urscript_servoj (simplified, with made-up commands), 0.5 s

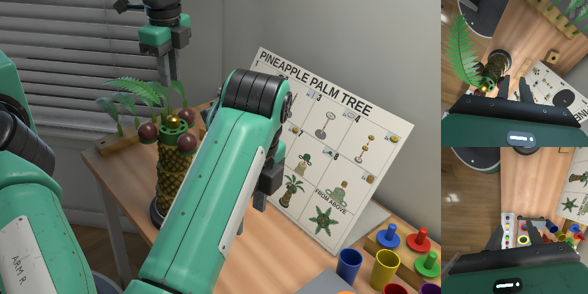R joints 113 102 -88 125 -79 113 -75, 328 -521 241, 0 0 -100, 98 18 0, 51. L joints 130 -5 -102 89 131 -77 14, 430 -175 304, 1 -2 -100, 94 33 0, 21. Torso joints 566. Camera -1 -835 727, 52 60 -61, 76 -65 0
right: servoj([1.9808, 1.7808, -1.5296, 2.1839, -1.3772, 1.9795, -1.3057])
right: rq_move(136)
left: servoj([2.2671, -0.0890, -1.7866, 1.5500, 2.2811, -1.3363, 0.2462])
left: rq_move(206)
set_torso([0.566])

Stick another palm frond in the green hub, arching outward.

right: servoj([1.9807, 1.7826, -1.5302, 2.1837, -1.3785, 1.9790, -1.3078])
left: servoj([2.1815, 0.1216, -1.8870, 1.8112, 2.1257, -1.2031, 0.1052])
